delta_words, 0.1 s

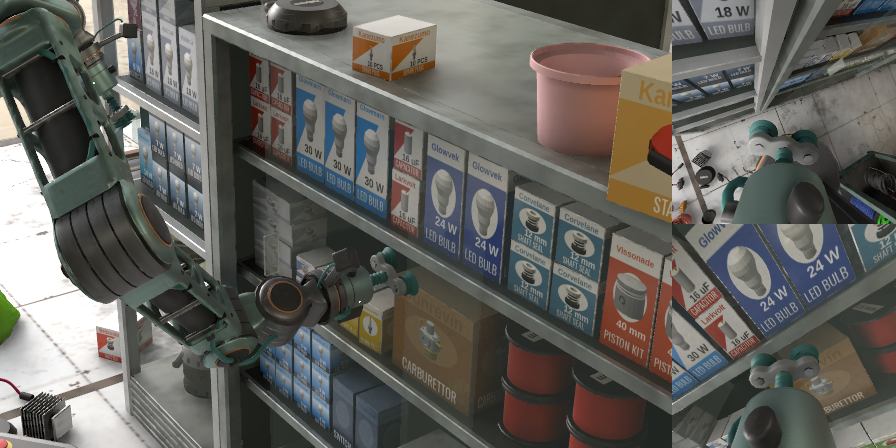R 90 669 1300, 82 0 57, 54 34 -77, 0. L -331 613 1698, 53 84 -11, 0 -13 -99, 40. Camera 1427, 0 42 91, 100 -1 0

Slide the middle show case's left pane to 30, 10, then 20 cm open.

R right 28 near 42 tipaway 0 L right 2 near 3 tipaway 0
